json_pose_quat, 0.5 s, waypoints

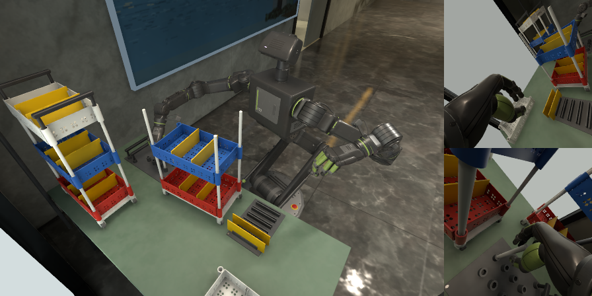R 585 -274 154, 0 -1 -100, 80 60 0, 25, tips 15 27 124, 23 67 126, 6 67 125, -10 40 66, -22 39 59. L 281 451 401, 35 -17 -92, -83 40 -39, 16, tips 15 -31 124, 24 -63 126, 6 -62 125, -10 -41 66, -21 -39 60. Base. Camera 876 738 1002, -43 -63 -64, -81 58 -2
{"right": {"position": [0.585, -0.274, 0.154], "rotation": [0.002, 0.448, 0.894, -0.002], "gripper": 0.025, "thumb": [0.015, 0.027, 0.124], "index": [0.023, 0.067, 0.126], "middle": [0.006, 0.067, 0.125], "ring": [-0.010, 0.040, 0.066], "little": [-0.022, 0.039, 0.059]}, "left": {"position": [0.281, 0.451, 0.401], "rotation": [0.106, -0.519, 0.831, -0.168], "gripper": 0.016, "thumb": [0.015, -0.031, 0.124], "index": [0.024, -0.063, 0.126], "middle": [0.006, -0.062, 0.125], "ring": [-0.010, -0.041, 0.066], "little": [-0.021, -0.039, 0.060]}, "base": [0.000, 0.000, 0.000]}

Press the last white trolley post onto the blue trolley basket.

{"right": {"position": [0.585, -0.273, 0.128], "rotation": [0.001, 0.449, 0.894, 0.001], "gripper": 0.024, "thumb": [0.015, 0.029, 0.125], "index": [0.023, 0.064, 0.126], "middle": [0.006, 0.065, 0.125], "little": [-0.021, 0.039, 0.060]}, "left": {"index": [0.024, -0.064, 0.126], "middle": [0.006, -0.063, 0.125]}}
